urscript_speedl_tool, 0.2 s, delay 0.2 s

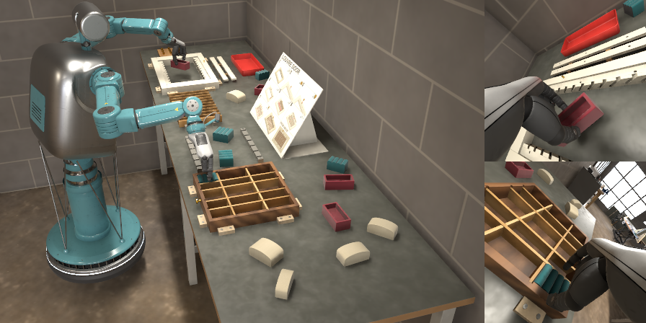R -135 914 1443, 0 100 0, 27 0 -96, 34, tips 15 13 124, 15 80 125, 6 45 68. L -334 890 2464, 0 100 -2, -57 -2 -82, 19, tips 15 -24 124, 15 -72 125, 6 -43 67. Base. Camera 978, -1 52 86, 100 2 0

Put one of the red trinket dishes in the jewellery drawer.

speedl(in_tool([0.081, -0.131, -0.013, 0.01, 0.01, -0.51]), a=5) # right
rq_move(162) # right
set_thumb([0.000, 0.000, 0.000]) # right
set_index([0.000, 0.000, 0.000]) # right
set_middle([0.000, 0.000, 0.000]) # right
speedl(in_tool([0.117, 0.109, 0.010, -0.05, 0.01, 0.67]), a=5) # left
rq_move(243) # left
set_thumb([0.000, 0.000, 0.000]) # left
set_index([0.000, 0.000, 0.000]) # left
set_middle([0.000, 0.000, -0.007]) # left
set_base([0.000, 0.000, 0.00])
